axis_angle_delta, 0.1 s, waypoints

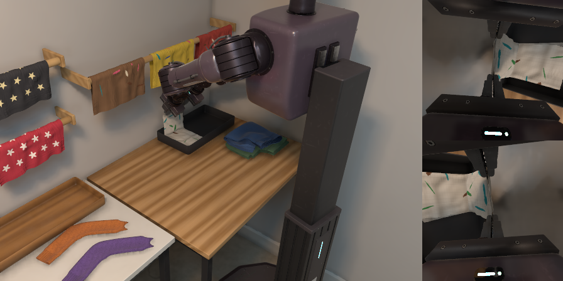R 724 -82 944, 58 15 -80, 78 16 60, 2. L 703 17 943, 62 -12 -77, -78 -16 -60, 2. Base. Camera -620 911 1822, 63 -55 -54, -65 -76 3

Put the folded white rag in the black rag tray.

right position: -3.2 -0.5 -1.9; gripper: 0.0
left position: -3.2 -0.5 -1.9; gripper: 0.0
base: 0.0 0.0 0.0
